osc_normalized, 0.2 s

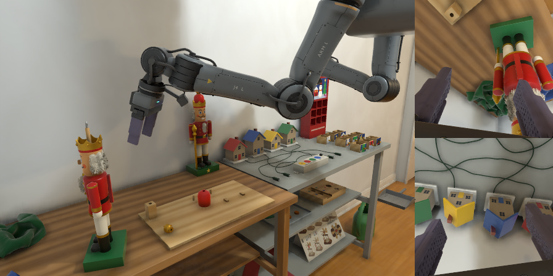R 398 -299 308, 27 -8 -96, -4 99 -9, 94. L 484 560 329, 31 15 -94, -44 90 0, 74. Base. Camera -140 1022 520, 62 -74 -27, -78 -63 -5

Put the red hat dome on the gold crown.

[0.000, 0.000, 0.000, 0.000, 0.000, 0.000, -1.00, -0.050, -0.230, -0.171, -0.002, -0.001, -0.096, -0.58, 0.000, 0.000, 0.000]
